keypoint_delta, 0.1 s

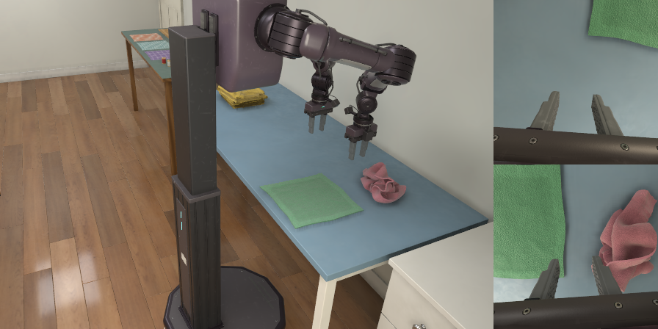R 427 739 1366, 0 100 0, 87 0 49, 43. L 307 738 1581, 0 100 0, -87 0 -49, 43. Base. Camera 1686, 1 50 87, 100 -2 0

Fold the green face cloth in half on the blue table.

R500500501499500499499500499 L500500501499500499499500499 B483469486
